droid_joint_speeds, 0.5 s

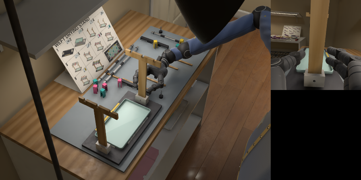R joints 70 71 -95 109 7 46 160, 704 -208 124, 12 99 1, 99 -12 1, 56, tips 0 -40 177, 15 39 178, -15 39 178. Torso joints 627. Base. Camera 248 908 1318, 29 -64 -71, -91 -41 0

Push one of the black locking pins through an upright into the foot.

[0.34, 0.08, -0.11, -0.01, -0.62, 0.22, -0.50, 0.85, 0.000, 0.030, -0.006, 0.000, -0.024, -0.004, 0.000, -0.020, -0.004, 0.000, 0.000, 0.000, 0.000]
